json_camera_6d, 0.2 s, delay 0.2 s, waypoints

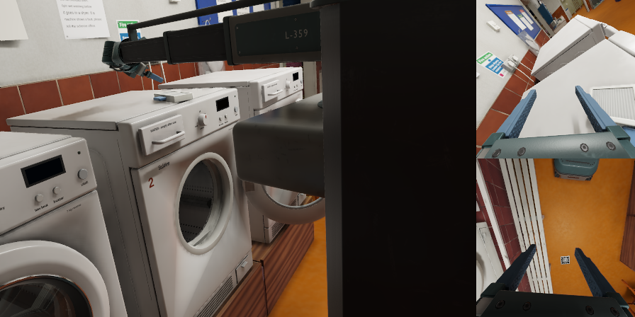R 945 -145 897, 10 95 31, -76 -13 63, 80. L -320 -314 1299, 22 0 98, 79 58 -18, 80. Camera 1344, -10 -95 -31
{"right": {"position": [0.945, -0.145, 0.897], "rotation": [-0.638, 0.298, -0.710, -0.764, -0.127, 0.632], "gripper": 0.080}, "left": {"position": [-0.320, -0.314, 1.299], "rotation": [0.566, -0.815, -0.127, 0.794, 0.580, -0.181], "gripper": 0.080}}

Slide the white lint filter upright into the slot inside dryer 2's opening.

{"right": {"position": [0.945, -0.145, 0.897], "rotation": [-0.637, 0.299, -0.710, -0.764, -0.128, 0.632], "gripper": 0.080}, "left": {"position": [-0.300, -0.299, 1.266], "rotation": [0.447, -0.867, -0.220, 0.757, 0.498, -0.423], "gripper": 0.080}}
